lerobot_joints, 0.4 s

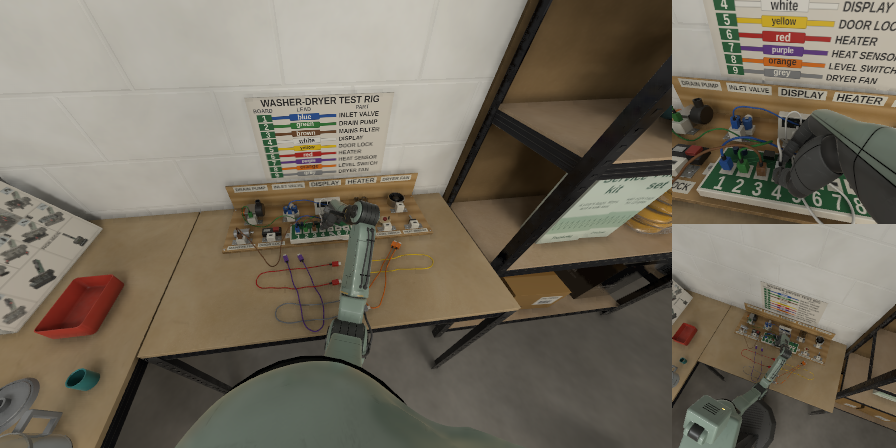R joints 28 27 98 31 -86 11, 705 -155 887, 20 49 -85, 94 -33 3, 0, tips 20 44 147, 22 70 149, 8 54 76, -13 51 68. Torso joints 535. Base. Head -17 46. Camera 107 -24 1516, 67 -20 -72, -29 -96 0
{"j1.pos": 28.0, "j2.pos": 26.7, "j3.pos": 98.3, "j4.pos": 30.9, "j5.pos": -85.7, "j6.pos": 11.0, "grip.pos": 0, "thumb_x.pos": 20.4, "thumb_y.pos": 44.4, "thumb_z.pos": 147.3, "index_x.pos": 22.1, "index_y.pos": 69.5, "index_z.pos": 148.6, "middle_x.pos": 8.2, "middle_y.pos": 54.0, "middle_z.pos": 76.0, "ring_x.pos": -13.5, "ring_y.pos": 51.3, "ring_z.pos": 67.6, "t1.pos": 534.7, "forward.pos": 0.0, "left.pos": 0.0, "turn_left.pos": 0.0, "pan.pos": -17.0, "tilt.pos": 45.8}

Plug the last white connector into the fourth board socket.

{"j1.pos": 28.0, "j2.pos": 26.3, "j3.pos": 98.7, "j4.pos": 30.9, "j5.pos": -85.7, "j6.pos": 11.0, "grip.pos": 0, "thumb_x.pos": 22.4, "thumb_y.pos": 64.5, "thumb_z.pos": 139.9, "index_x.pos": 25.3, "index_y.pos": 49.7, "index_z.pos": 140.6, "middle_x.pos": 8.2, "middle_y.pos": 53.8, "middle_z.pos": 76.2, "ring_x.pos": -13.4, "ring_y.pos": 51.3, "ring_z.pos": 67.5, "t1.pos": 534.7, "forward.pos": 0.0, "left.pos": 0.0, "turn_left.pos": 0.0, "pan.pos": -16.9, "tilt.pos": 45.9}
